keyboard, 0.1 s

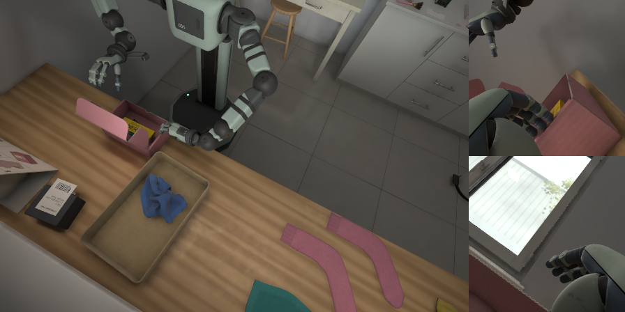R -348 640 561, -3 56 -83, -26 -80 -54, 81, tips 12 -9 104, 18 87 105, 3 88 105, -11 87 103. L -168 855 521, -52 83 21, 75 56 -35, 50, tips 12 -8 105, 17 -71 105, 3 -70 105, -11 -71 102. Base. Camera 1664, 10 89 45, 99 -11 0

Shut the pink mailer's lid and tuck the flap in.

R> a1 f3 s8 i3 q1 j2 L> x15 middle 1 -1 1
